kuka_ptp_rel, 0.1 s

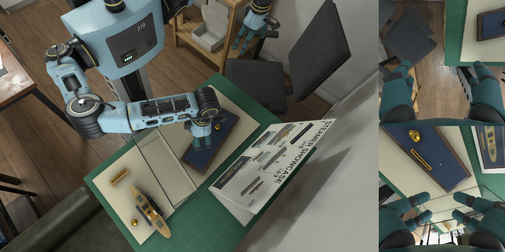R joints 102 16 -99 78 102 -92 90, 502 -53 986, -4 -8 -100, 88 -48 0, 35, tips 19 -26 110, 19 25 110, -19 25 110, -19 -25 110. L joints 148 81 -126 115 106 -106 124, 378 366 1084, 0 0 -100, 0 -100 0, 112, tips 19 66 131, 19 -66 131, -19 -66 131, -19 66 131. Torso joints 681. Base. Camera 702 -278 1687, -32 30 -90, 69 72 0

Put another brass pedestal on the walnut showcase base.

R: PTP_REL {A1 0.65, A2 4.06, A3 -0.64, A4 1.73, A5 -0.51, A6 0.03, A7 -5.47}
R: GRIP(34.6)
L: PTP_REL {A1 -0.03, A2 0.04, A3 -0.03, A4 0.02, A5 -0.05, A6 0.04, A7 -0.02}
